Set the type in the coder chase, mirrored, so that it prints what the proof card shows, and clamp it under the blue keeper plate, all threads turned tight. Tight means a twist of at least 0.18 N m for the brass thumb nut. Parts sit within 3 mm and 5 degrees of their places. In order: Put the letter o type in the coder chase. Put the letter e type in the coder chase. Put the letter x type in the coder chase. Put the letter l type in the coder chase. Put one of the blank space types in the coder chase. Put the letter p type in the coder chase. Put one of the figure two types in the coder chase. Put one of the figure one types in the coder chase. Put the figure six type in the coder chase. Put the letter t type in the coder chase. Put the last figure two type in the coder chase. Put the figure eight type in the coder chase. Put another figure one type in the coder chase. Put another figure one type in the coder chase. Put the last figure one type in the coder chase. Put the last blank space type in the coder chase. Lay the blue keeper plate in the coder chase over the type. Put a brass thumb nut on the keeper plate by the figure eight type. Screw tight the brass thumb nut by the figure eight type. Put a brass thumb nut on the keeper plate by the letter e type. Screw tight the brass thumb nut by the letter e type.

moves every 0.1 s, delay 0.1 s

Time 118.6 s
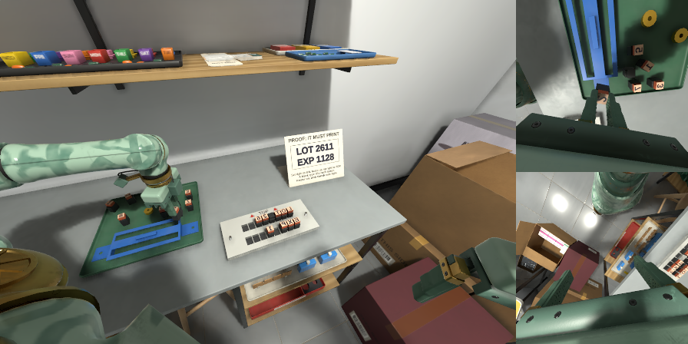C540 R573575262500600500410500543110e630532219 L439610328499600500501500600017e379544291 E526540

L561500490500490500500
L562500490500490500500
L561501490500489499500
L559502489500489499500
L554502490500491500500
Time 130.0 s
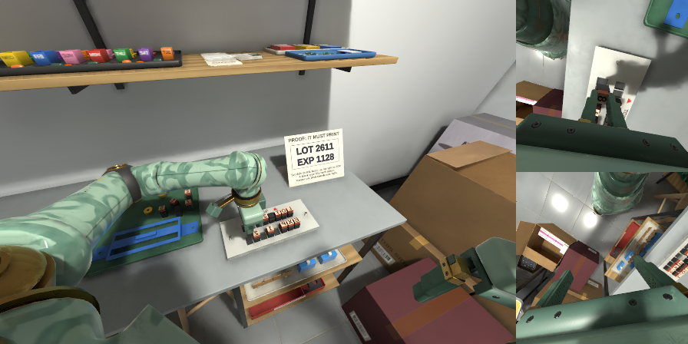C540 R573575261500600500410500543110e630532219 L493614317500600499466501594017e422571320 E526540

L500513499
L500518500
L500518500
L499514500
L499510500
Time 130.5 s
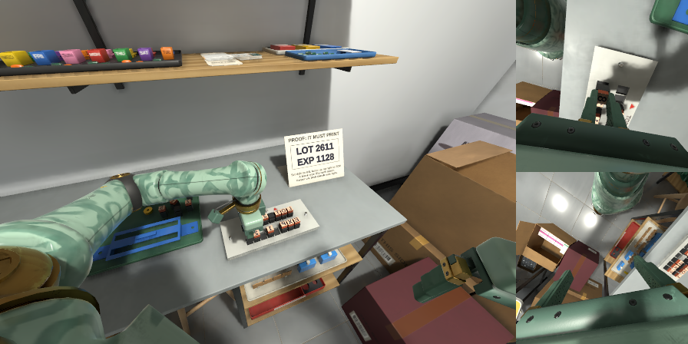C540 R573575261500600500410500543110e630532219 L493621317500600499466501594017e422577317 E526540

L500508500
L500508499
L500507499
hold
L500501500
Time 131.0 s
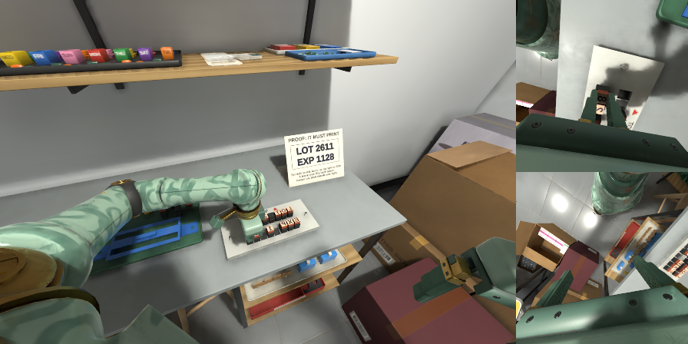C540 R573575261500600500410500543110e630532219 L493626317500600499466501594017e422580315 E526540

hold
hold
L500500500500500500510
L500500500500500500509
hold
hold
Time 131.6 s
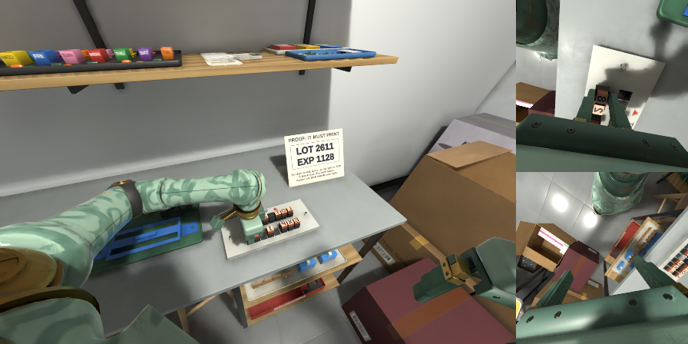C540 R573575261500600500410500543110e630532219 L493626317499600499466501594026e422580315 E526540

L500495499
L500487499
L495483501500498500500
L487485505500494500500e488489501
L475489509500489500500e477489496
L464491513500483500500e465486491
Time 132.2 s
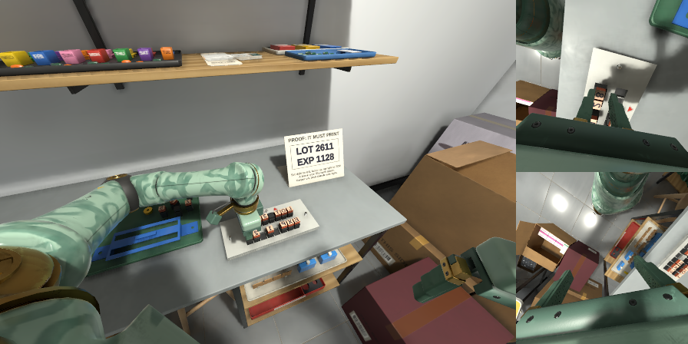C540 R573575261500600500410500543110e630532219 L491621318500600499463500593026e419576317 E526540

L454493516500478500500e456482485
L446494519500475500500e451478479
L441495520500473501500
L440496521500472501500
L440497521500472500500
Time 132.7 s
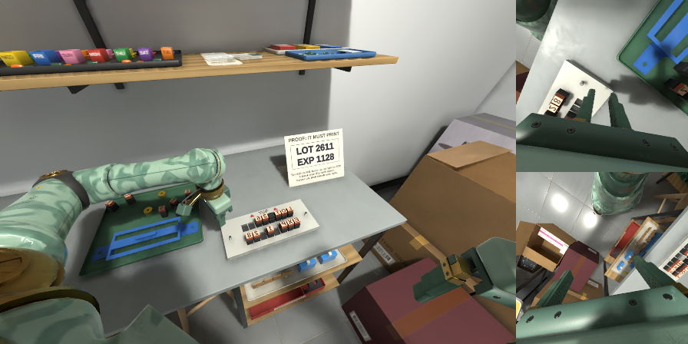C540 R573575261500600500410500543110e630532219 L466617326500600499430500571026e397566308 E526540

L440497521500473500500
L440497521500473500500
L440498522500472500500
L440499521500472500500
L440500521500472501500
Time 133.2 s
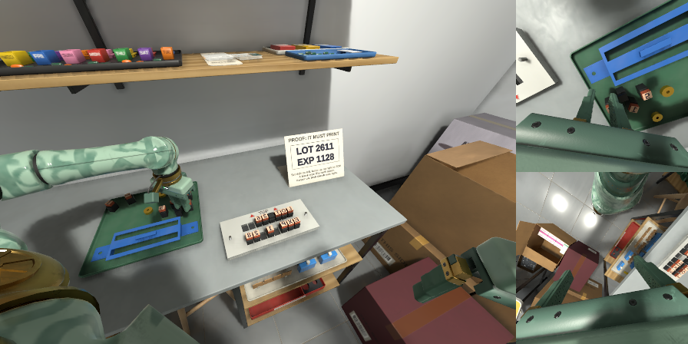C540 R573575261500600500410500543110e630532219 L438616336500600499406500533026e380548293 E526540

L441500521500473501500
L441501521500473501500
L440502521501472500500
L440503521501472500500
L444503519500474501500
